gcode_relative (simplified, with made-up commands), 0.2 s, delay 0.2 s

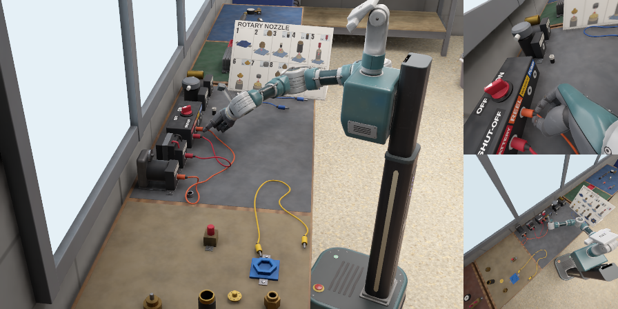R 628 150 38, 61 44 -66, 32 -90 -31, 0, tips 18 35 124, 20 55 125, 7 43 68, -10 42 59, -22 40 55. Base. Camera -377 1872 1128, 39 -76 -52, -89 -46 0

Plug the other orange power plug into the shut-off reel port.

G91 G1 X-7.2 Y-6.8 Z13.3 A-0.3 B0.1 C0.3 S17.4
M100 (thumb) 0.5 2.1 -0.1
M100 (index) -1.1 -1.0 -0.5
M100 (little) -0.4 0.2 1.0
